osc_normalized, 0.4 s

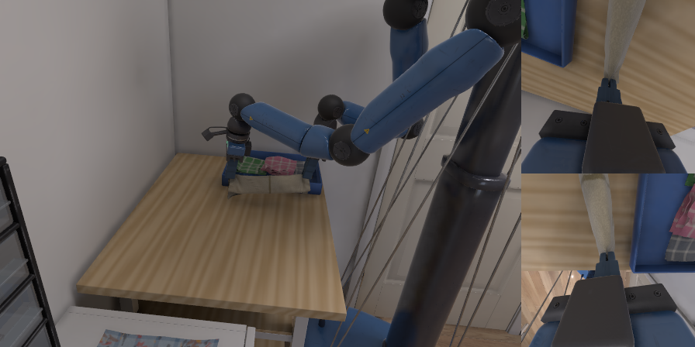R 297 -150 110, 19 -2 -98, 10 -99 4, 2. L 539 -125 108, 13 -12 -98, -8 99 -13, 2. Base. Camera 480 828 583, -3 -90 -44, -100 0 6

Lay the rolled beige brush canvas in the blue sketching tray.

[-0.025, -0.036, 0.000, 0.011, -0.001, -0.125, 1.00, -0.018, -0.149, -0.003, 0.000, -0.009, -0.122, 1.00, 0.000, 0.000, 0.000]
